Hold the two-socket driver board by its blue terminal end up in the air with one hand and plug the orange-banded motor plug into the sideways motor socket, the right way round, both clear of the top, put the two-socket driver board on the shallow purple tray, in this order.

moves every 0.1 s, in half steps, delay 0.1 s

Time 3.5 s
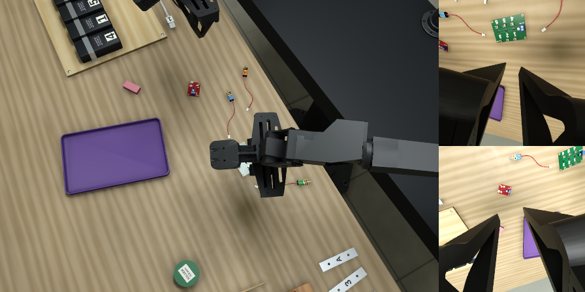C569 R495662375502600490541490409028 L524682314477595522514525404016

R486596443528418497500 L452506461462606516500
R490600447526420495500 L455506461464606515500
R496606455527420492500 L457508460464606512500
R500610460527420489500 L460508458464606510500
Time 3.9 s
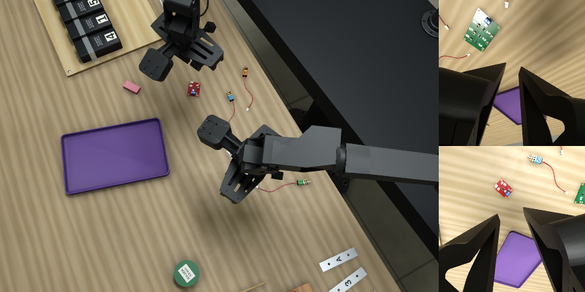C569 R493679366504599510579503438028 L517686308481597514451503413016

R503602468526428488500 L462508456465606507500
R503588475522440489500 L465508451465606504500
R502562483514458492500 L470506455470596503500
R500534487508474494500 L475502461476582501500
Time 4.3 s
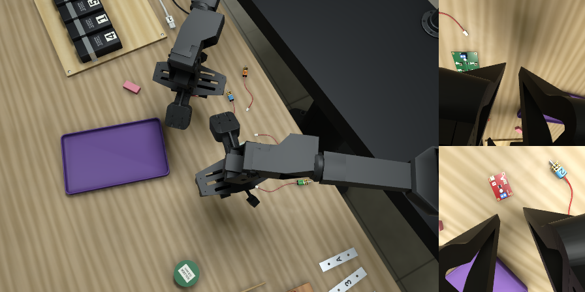C569 R493700361504596529598502481028 L512691301485599504406487468016

R497510490503486498500 L481494472481558502500
R497496490 L484490482488538501500
hold
L489484496498508504500
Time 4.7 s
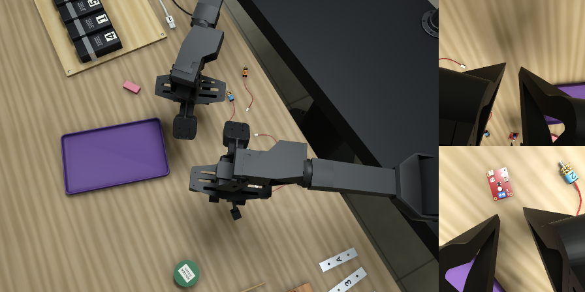C569 R493705361504594533599500489028 L510693297488599499401488503016

hold
L492480496
R500484493496498501492
R498480497494498502500
R496472501494500505500
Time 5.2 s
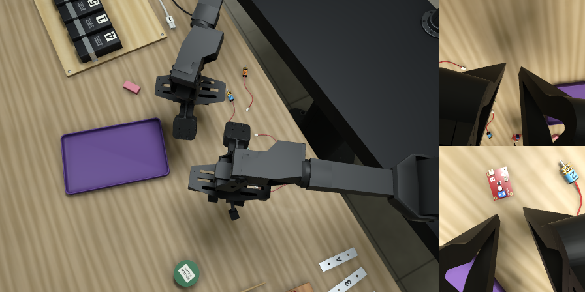C569 R493705361504594533599500489028 L509693297488599499401488505016

R494476512496500508500
R491478522499500508500
R492486529500500510500
R492496529502500509500
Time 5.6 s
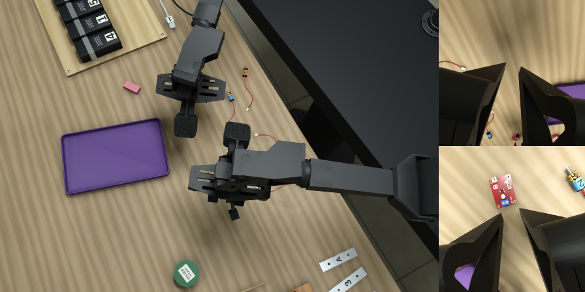C569 R493707364502593536599502489020 L509693297488599499401488505016

R493508523502500506500
R495516514501498504500
R496516505500500503500
R497514500
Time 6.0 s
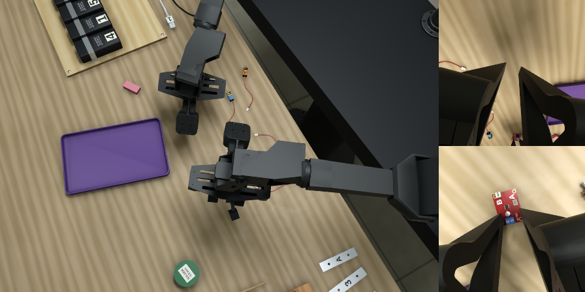C569 R493712369500592540599504490020 L509693297488599499401488505016

R497512500
hold
hold
R498498497498500501480
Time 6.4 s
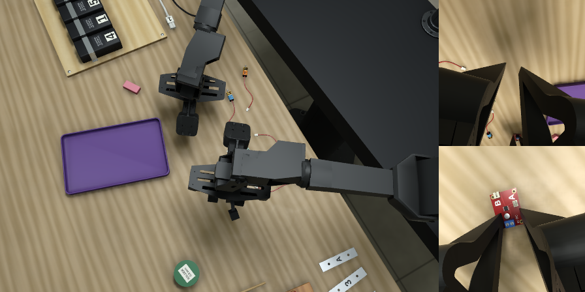C569 R492714369500592540599505490020 L509693297488599499401488505016

hold
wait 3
R500470503496496498500
R506428508491492492500
R519388518487482480500
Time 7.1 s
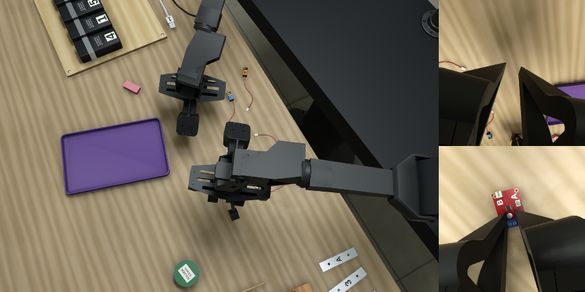C569 R493714369500592540599505490009 L509693297488599499401488505016

R529352521483474471500
R538350524478466461500
R545372523475458454500
R547400515470454447500
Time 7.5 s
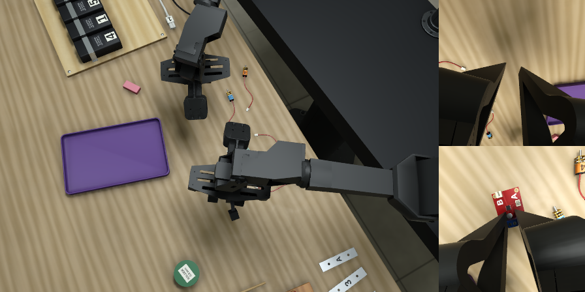C569 R497700374509593537599489505009 L509693297488599499401488505016

R544422504466452445500
R539438495460452448500
R537446489457452450500
R535446483454454452500
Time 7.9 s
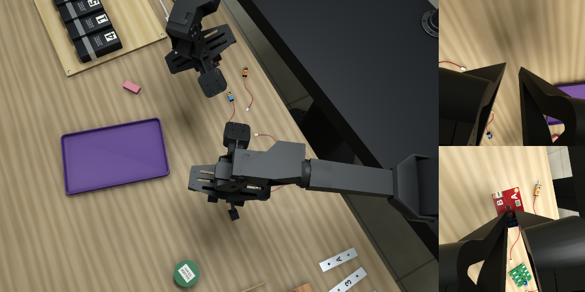C569 R504691376526592529588465532009 L509693297488599499401488505016

R535446480449454453500
R533442477444456457500
R531438479441456459500
R527432477438460462500
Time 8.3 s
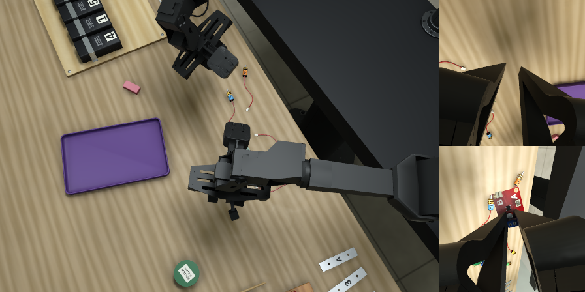C569 R510686374548586518558454567009 L509693297488599499401488505016

R523428475435462464500
R521426474432464467500
R518424474430464468500
R516422475428466472500 L497486520501504504500
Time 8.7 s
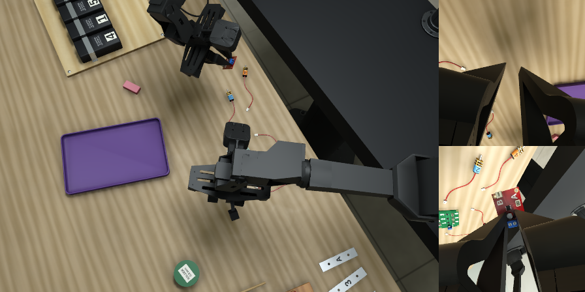C569 R515680370564577504530470591009 L509693297488599499401488505016

R513420475425470474500 L502498556501512504500
R512416476422472477500 L510506596500520503500
R509412476420474478500 L516510626501526502500
R505410476418478482500 L524512640501528502500
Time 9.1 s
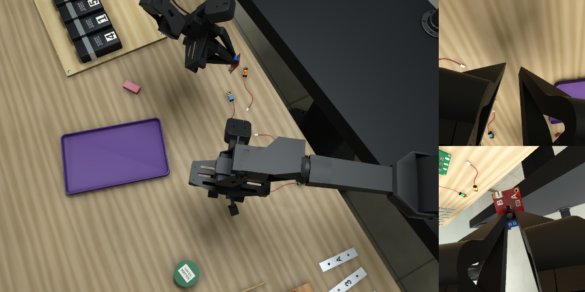C569 R517674367575566493510500599009 L509694299488599499401488506016

R502406476418480485500 L530510638502526503500
R498410481423486488500 L532506631502526506500
R496418485433490491500 L539510626502524503500
R497432492448494494500 L540504625504524505500
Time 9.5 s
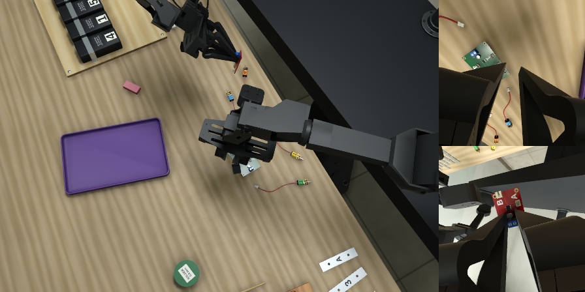C569 R518663362584549477498546589009 L515699323489599501403489523016

R498444497465496497500 L545502624504524505500
R500454500477498500500 L551504622502524503500
L555506619502524503500
L554506607502522503500
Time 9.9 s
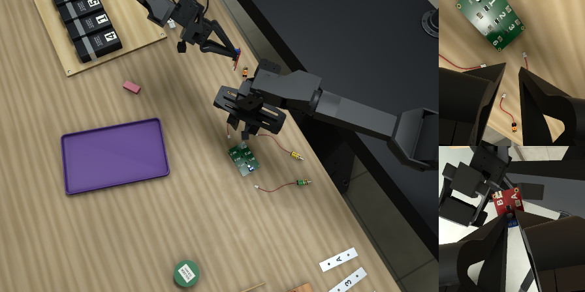C569 R517659361586541470497563578009 L521703340489599503407488534016

L545506589502520503500
L531498564502514503500
L518494539502508503500
L506494521
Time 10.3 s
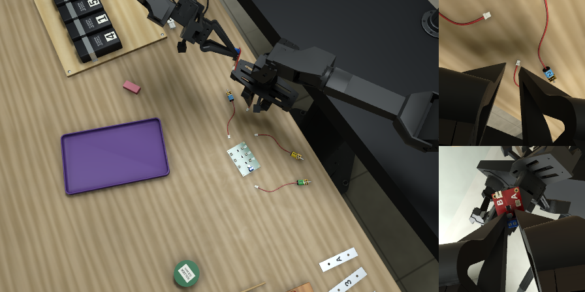C569 R517658361586540470497564577009 L531705358489599505412488547016

L500494510
hold
hold
L496488505
L488490507502498503500
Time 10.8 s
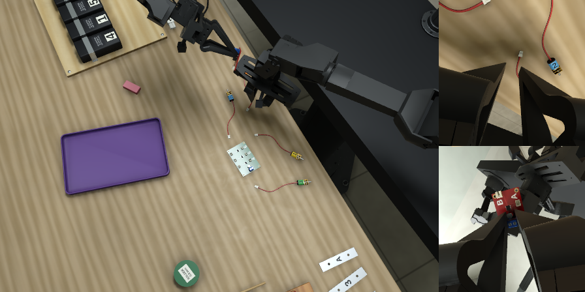C569 R517658361586540470497564577009 L532706360489599505413488548016

L478492511504494505500
L473498513502492506500
L471506515502492506500
L478510511
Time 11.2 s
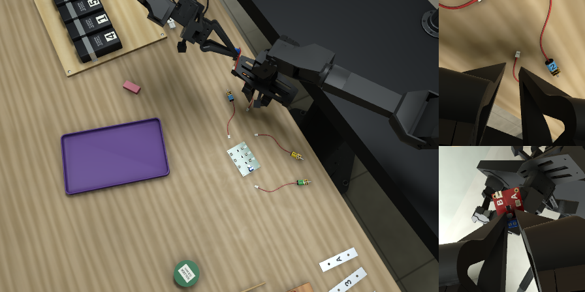C569 R517658361587540470497564577009 L530708361488599505412487546016

L484508509
L490498507
hold
hold
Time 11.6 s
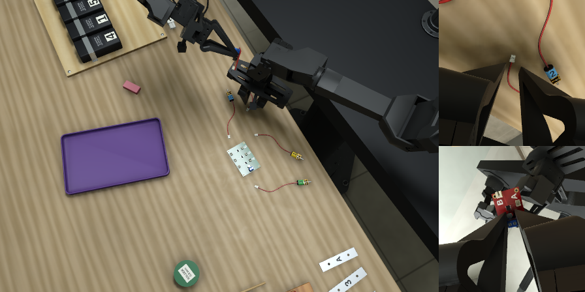C569 R517658361587540470497564577009 L529712362488599504411488544016

L492484506
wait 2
L495476506504500505500
L495468506505500506500
L495460506
L490448507507500510500
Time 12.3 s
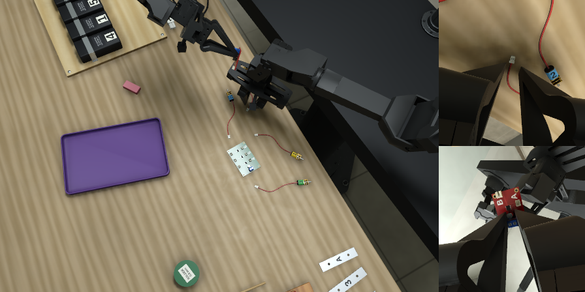C569 R517658361587540470497564577009 L529713362488599504411488544016

L486446508
L486454508
L488466507504498509500
L491472504
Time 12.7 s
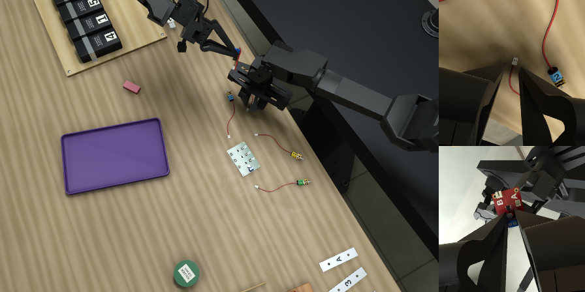C569 R517658361587540470497564577009 L529714361488599504411487544016

L491478504502498506500
L492482503
L495486504502500503500
L495490504
L497492502501500502500
L497494502
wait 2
L495482504502500503500
L496470505504500505483
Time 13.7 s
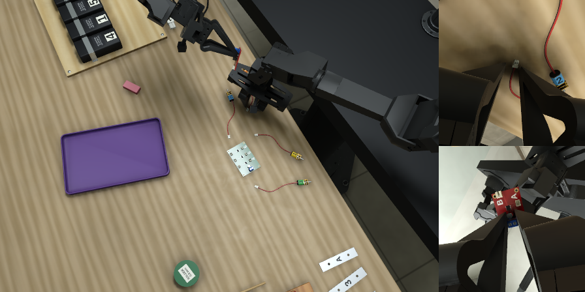C569 R517658361587540470497564577009 L529715361488599504411487544017

L495468506505500506500
hold
L493466508
R501468502 L493464508
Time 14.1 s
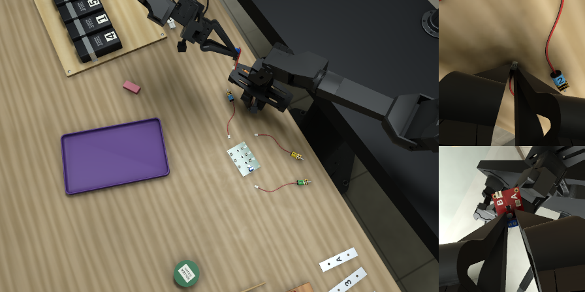C569 R517658361587540470497564577009 L529715361487599504411487544005

R502476499494500499500 L493452510504500505500
R505482496 L493434513502500506500
R511484494496496498500 L491410514499500508500
R518486494 L489396508497500512500
R527488492498492497500 L494410489484502515500
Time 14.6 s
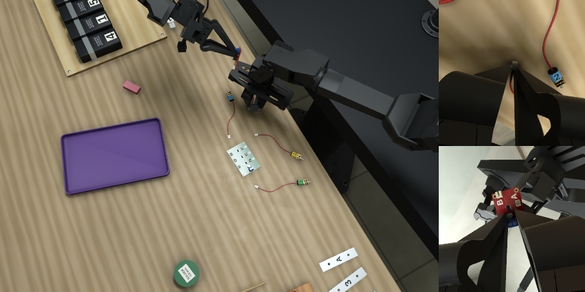C569 R517658361587540470497564576009 L529712361488599503411487544005

R531486491498492497500 L499426466472502516500
R532486493498492497500 L500434447463504518500
R531484491496492498500 L501446439458504517500
R530484493496492498500 L499448436455506520500
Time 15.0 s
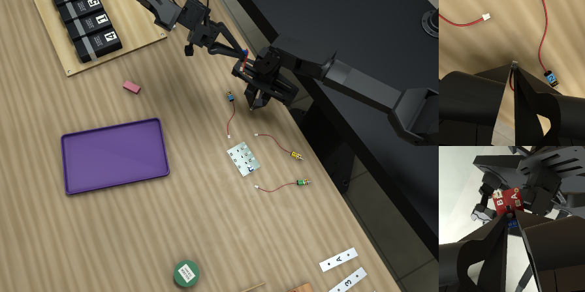C569 R521659360588539473495564577009 L530707356484598489412491547005

R530484493496492498500 L495444438456506521500
R530484493496492498500 L495438441455510524500
R530484493498492497500 L495434444455510524500
R530484493498492497500 L494430446455512524500
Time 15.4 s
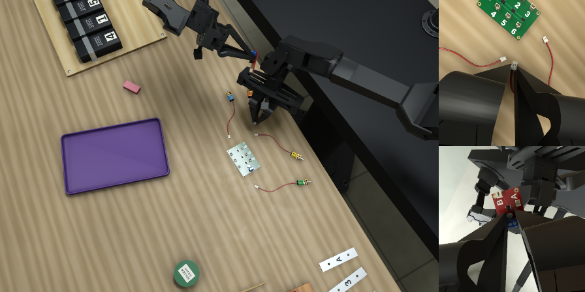C569 R526659360590538477493564577009 L531707345477590464414498551005

R531484494498492497500 L492428450455514524500
R531484494496492498500 L493422455457518526500
R529484495496492498500 L493418458458520524500
R526484495496492498500 L493414465459522526500
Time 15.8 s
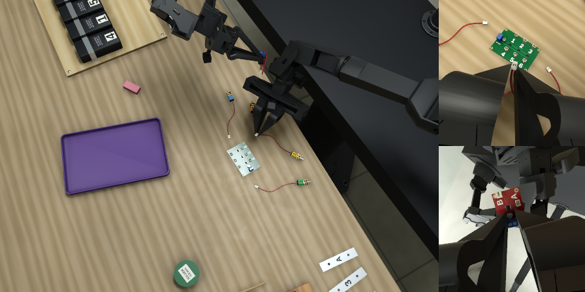C569 R530659359591537481490563577009 L532703336466575443418506557005

R522484496 L491414472459522526500
R516484495496496498500 L491412479459524526500
L492410483459526526500
R506484495 L494408489459528526500
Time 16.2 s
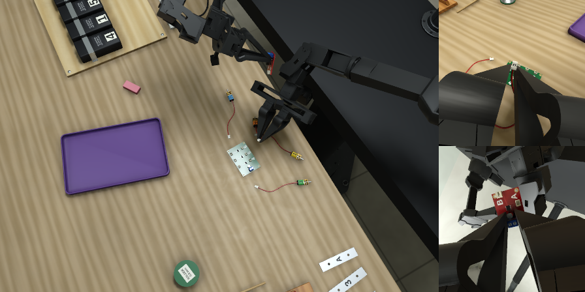C569 R533659359592536484488563577009 L532696330452555432425514564005

R505484496497498500500 L496408495462530526500
L498410504462534526500
L500410513464536525500
L503412520465536524500
